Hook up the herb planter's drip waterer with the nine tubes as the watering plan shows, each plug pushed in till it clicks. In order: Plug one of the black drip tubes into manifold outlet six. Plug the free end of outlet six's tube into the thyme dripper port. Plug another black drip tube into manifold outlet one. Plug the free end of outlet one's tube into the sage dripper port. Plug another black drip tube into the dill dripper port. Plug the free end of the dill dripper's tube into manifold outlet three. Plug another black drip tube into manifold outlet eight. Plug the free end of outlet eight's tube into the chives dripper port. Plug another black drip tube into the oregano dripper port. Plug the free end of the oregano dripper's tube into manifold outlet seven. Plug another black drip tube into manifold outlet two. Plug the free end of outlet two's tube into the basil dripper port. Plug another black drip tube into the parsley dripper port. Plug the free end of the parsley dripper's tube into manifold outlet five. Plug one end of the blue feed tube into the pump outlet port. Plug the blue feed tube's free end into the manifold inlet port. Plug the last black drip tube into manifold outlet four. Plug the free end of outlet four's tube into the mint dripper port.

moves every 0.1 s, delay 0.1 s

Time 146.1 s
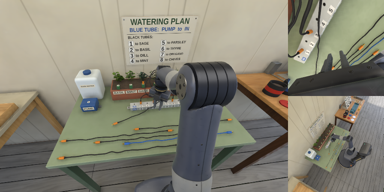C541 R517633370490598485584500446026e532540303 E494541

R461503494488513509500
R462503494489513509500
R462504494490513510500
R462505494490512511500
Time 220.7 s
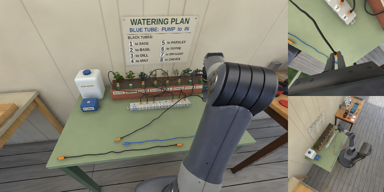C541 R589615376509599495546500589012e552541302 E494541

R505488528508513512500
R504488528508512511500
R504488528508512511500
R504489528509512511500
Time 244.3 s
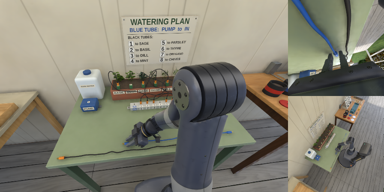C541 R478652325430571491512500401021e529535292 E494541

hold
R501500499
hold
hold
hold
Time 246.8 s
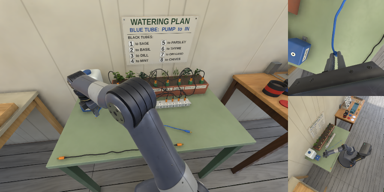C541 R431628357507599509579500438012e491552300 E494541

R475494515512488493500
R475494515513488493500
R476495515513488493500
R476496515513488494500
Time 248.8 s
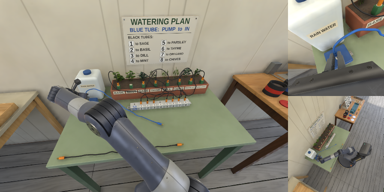C541 R406629391506571570600501491012e473571304 E494541

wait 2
R501501498
R500504498501500500500
R500505498
R500505498
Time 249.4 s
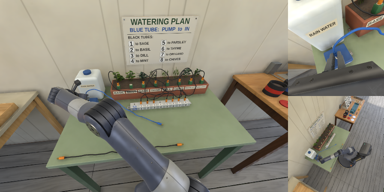C541 R406631390506571570600500491012e473571304 E494541

R500505498
R501505499
R501504499
R501504499
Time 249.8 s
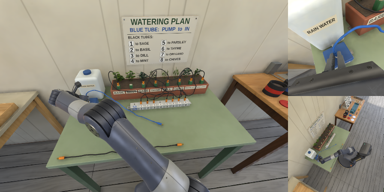C541 R406633390506571571600501491012e472572304 E494541

hold
hold
hold
R501505499500500500500
R501508499
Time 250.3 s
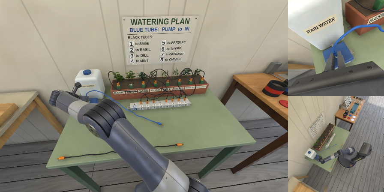C541 R406634390506570571600501491012e472572304 E494541

R501510499
R501512499
R501512499
hold
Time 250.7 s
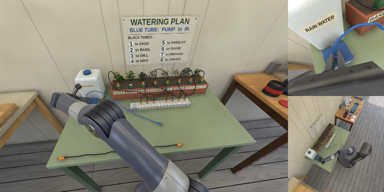C541 R406636390506569572600501491012e472572304 E494541

R501505499
R501502500
R502501500
hold
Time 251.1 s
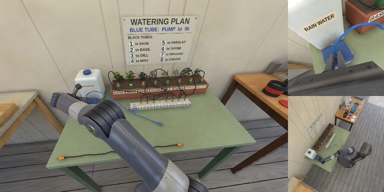C541 R406636390506570571600501491012e472572304 E494541

hold
R501501499
hold
R501500499
R501500499499500500514
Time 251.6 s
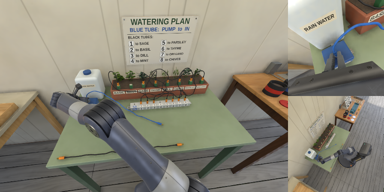C541 R406636390506570571600501491012e472572304 E494541

R501499499
hold
hold
R501498498
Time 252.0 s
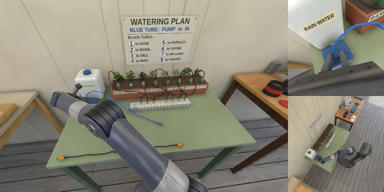C541 R406636390506571571600501491026e472572304 E494541

R501494494
R500488488
R499480480
R499475474499499500500
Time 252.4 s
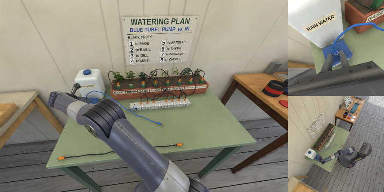C541 R406631385506571571600501491026e473569301 E494541

R500475470494495500500
R501476467489491500500
R506482465486489500500
R511491465485488499500
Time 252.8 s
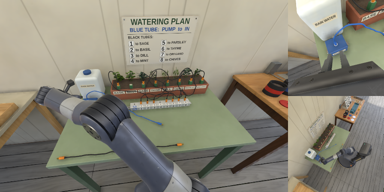C541 R406622371498580560600500503026e480557295 E494541

R522499473485489499500
R533504482485489498500
R540506489485488498500
R541506494485489497500
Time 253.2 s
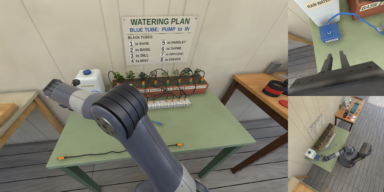C541 R419623362491591540598500521026e492547293 E494541

R539506498486489496500
R540507499486489495500
R541507498485489495500
R541506498486488495500
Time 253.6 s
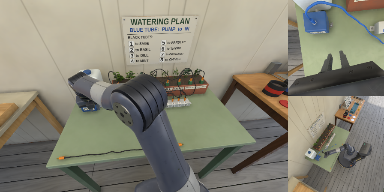C541 R436626361492598519593500537026e501544296 E494541

R540506499487488494500
R540506498487489493500
R540507499487489492500
R540506499488489492500
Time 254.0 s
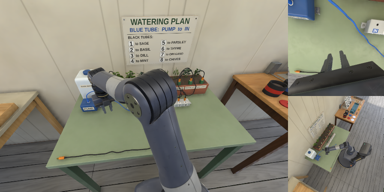C541 R453629361501600498585500553026e505544300 E494541

R540506499488489491500
R539506499489489491500
R540507499489488490500
R540507499489489490500
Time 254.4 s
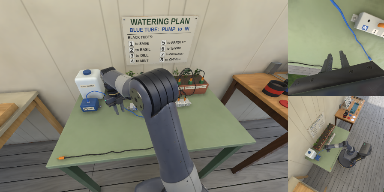C541 R471632360516597482574500568026e507546305 E494541

R539507500490489489500
R539507499491489489500
R538508499491489489500
R539508499491488488500
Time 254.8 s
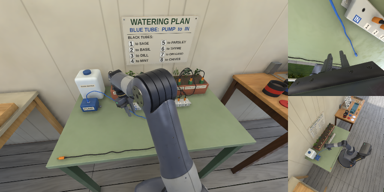C541 R488636360535589473561500579026e508549310 E494541

R538508499492488488500
R538509499493489488500
R536509500494489488500
R532508500495490489500
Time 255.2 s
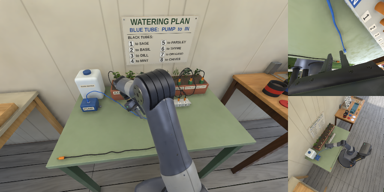C541 R504640360556578471546500589026e508552314 E494541

R527507499496493491500
R521505499498495494500
R515504499499497497500
R509502499
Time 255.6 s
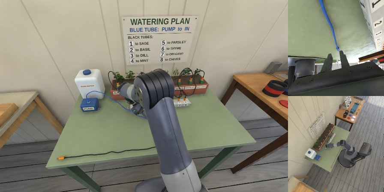C541 R514643360565571473539500592026e508552315 E494541

R505500499
hold
hold
R500500500
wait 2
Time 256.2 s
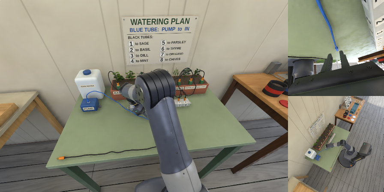C541 R515643360565570473539500592026e509552316 E494541

hold
R506502497500500500497
R513505495500501500500
R517508494
R518509494500501501500
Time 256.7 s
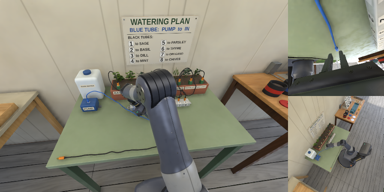C541 R518645359565570472540500592023e510552316 E494541

R517509494
R513509495
R508509497
R505509498
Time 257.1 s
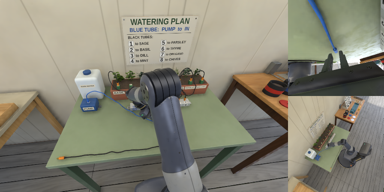C541 R524649357565571471540500592023e513551316 E494541

R502507499
R501504499
hold
hold
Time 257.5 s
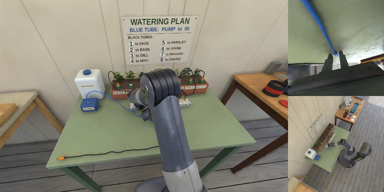C541 R525652357565571471540500592023e512552317 E494541

R500500500500500500478
hold
hold
hold
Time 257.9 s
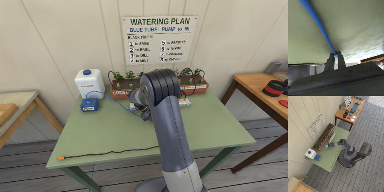C541 R525652357565571471540500592012e512552317 E494541

hold
hold
R498492501
R495485502501501501500
R491481505504502507500
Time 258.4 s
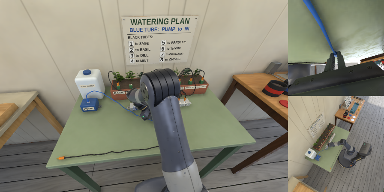C541 R524649358564571472541500591012e512551316 E494541

R488479507506503513500
R486480508507504515500
R485484509508504516500
R484487510509504516500
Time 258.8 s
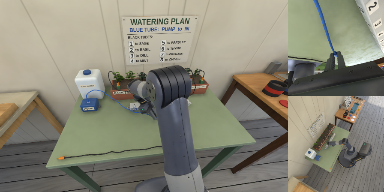C541 R517641361546586477545500589012e518545309 E494541

R484489509508504516500
R483490509508504516500
R483492510509504516500
R483493509510504516500
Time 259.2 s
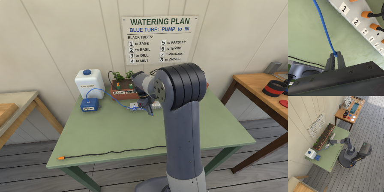C541 R509637366523597487551500586012e522541303 E494541

R484494509510504515500
R483494510510504515500
R483495510510504516500
R484496509510504515500
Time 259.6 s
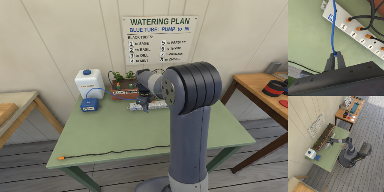C541 R502634370499600501556500583012e525538298 E494541

R485496509511504515500
R485497511511504515500
R485497512511504515500
R486498512511504514500
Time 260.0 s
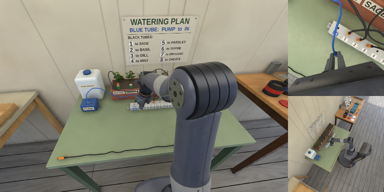C541 R495633375478596517561500579012e528536294 E494541

R487499512512504514500
R488501513512503514500
R490502514512503514500
R492503516512504514500
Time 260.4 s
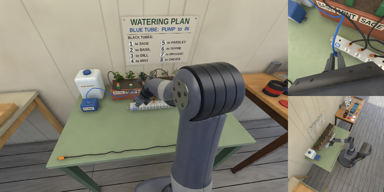C541 R489634381460585535565500576012e529536293 E494541

R493504517512504513500
R493505518510503510500
R493506519507503507500
R493505516504502504500
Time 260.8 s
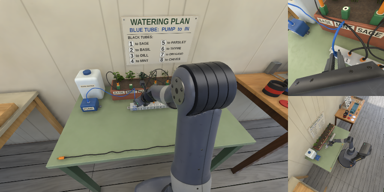C541 R486636389450572549569499572012e529538299 E494541

R494504512
R496502507
R498501504
hold
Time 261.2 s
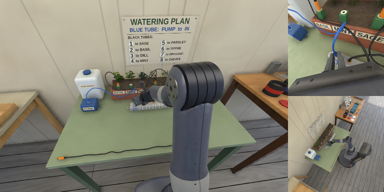C541 R484638393450571550570499572012e528540302 E494541

hold
hold
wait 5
R501502500500500501500
R501505500501500502500
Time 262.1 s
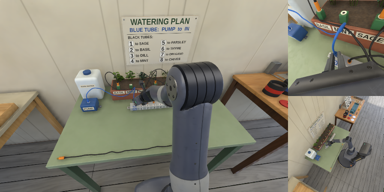C541 R484638393449570550570500572012e528540303 E494541

R501507500501500502500
R501506500
R500505499500500501500
R500505499
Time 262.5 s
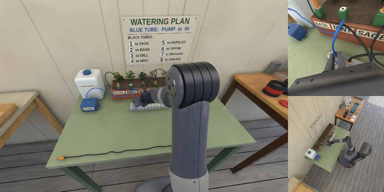C541 R484641393448569550570501572012e527541305 E494541

hold
hold
hold
R500505499
R500509499
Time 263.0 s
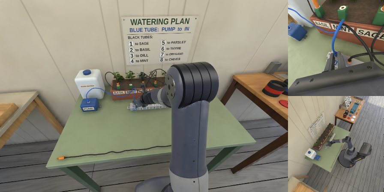C541 R484641393447568551570501572012e527541306 E494541

R501510499
R501512499
R501512499
R501509499
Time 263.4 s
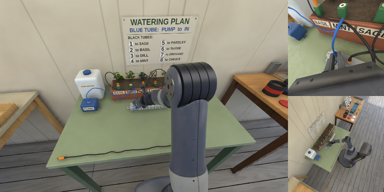C541 R484643394447567551570501572012e527542307 E494541

R500506500
R500503500
R500502500
hold
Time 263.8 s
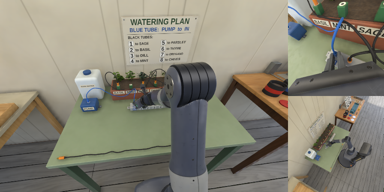C541 R484643393447568551570501572012e527542307 E494541

hold
R501501500
R501501499500500500514
hold
hold
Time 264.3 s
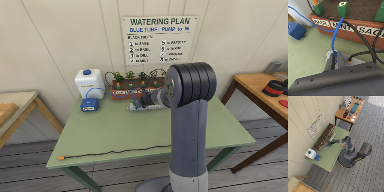C541 R484644393447568550570501572019e527542307 E494541

R500499500
R501498499
R505493495
R509488491
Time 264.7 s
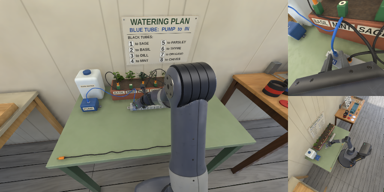C541 R484643393447568550570501572026e528541305 E494541

R514481485500500499500
R518476481498498498500
R518476479495495495500
R516480479491492490500
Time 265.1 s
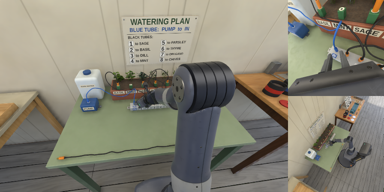C541 R491634386448571548568501573026e532536294 E494541

R514485477489491487500
R513490475489491486500
R513497475490491486500
R514501474490491486500
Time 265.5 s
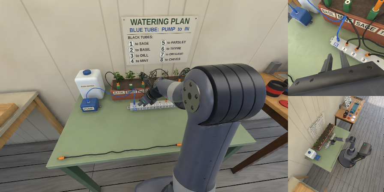C541 R497629376458586530558500582026e533534287 E494541

R515503475491491486500
R516504476491491485500
R517505476492491485500
R518506476492490485500
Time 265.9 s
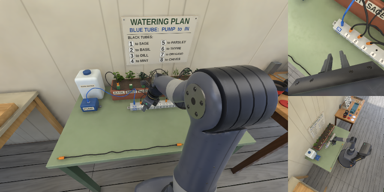C541 R504630365475596513546500589026e532533284 E494541

R518506477493490485500
R518505477493491484500
R517505477494491484500
R517505478495491484500
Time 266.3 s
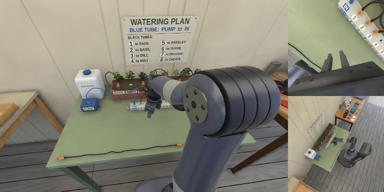C541 R511633355497600501533500594026e531533282 E494541

R518505478495491484500
R518505478496491484500
R517506478497491484500
R516506478497491484500
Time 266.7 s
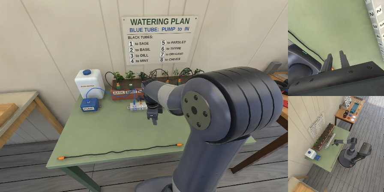C541 R519635345522598496519499598026e530532280 E494541

R517506478497491484500
R517506478498491484500
R517507478499491483500
R516507479499491484500
